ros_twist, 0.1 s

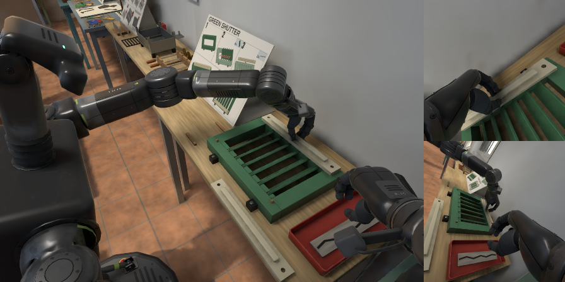R 556 -329 180, 18 30 -94, 47 81 35, 15, tips 15 31 124, 23 62 125, 6 62 125, -10 40 66, -21 39 59. L 720 -50 68, 0 -3 -100, -100 6 -1, 12, tips 15 -33 124, 23 -60 125, 6 -58 126, -10 -43 56, -22 -42 51. Base. Camera 222 -463 592, 34 67 -66, 87 -49 -5

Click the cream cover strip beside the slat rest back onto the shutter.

right_twist: {linear: {x: 0.000, y: 0.000, z: 0.000}, angular: {x: 0.00, y: 0.00, z: 0.00}}
right_gripper: {position: 0.015}
right_thumb: {thumb_x: 0.000, thumb_y: 0.000, thumb_z: 0.000}
right_index: {index_x: 0.000, index_y: 0.000, index_z: 0.000}
right_middle: {middle_x: 0.000, middle_y: 0.000, middle_z: 0.000}
right_ring: {ring_x: 0.000, ring_y: 0.000, ring_z: 0.000}
right_little: {little_x: 0.000, little_y: 0.000, little_z: 0.000}
left_twist: {linear: {x: 0.002, y: 0.001, z: -0.033}, angular: {x: 0.00, y: 0.00, z: 0.00}}
left_gripper: {position: 0.000}
left_thumb: {thumb_x: 0.000, thumb_y: 0.000, thumb_z: 0.000}
left_index: {index_x: 0.000, index_y: 0.000, index_z: 0.000}
left_middle: {middle_x: 0.000, middle_y: 0.000, middle_z: 0.000}
left_ring: {ring_x: 0.000, ring_y: 0.000, ring_z: 0.000}
left_little: {little_x: 0.000, little_y: 0.000, little_z: 0.000}
cmd_vel: {linear: {x: 0.000, y: 0.000}, angular: {z: 0.00}}
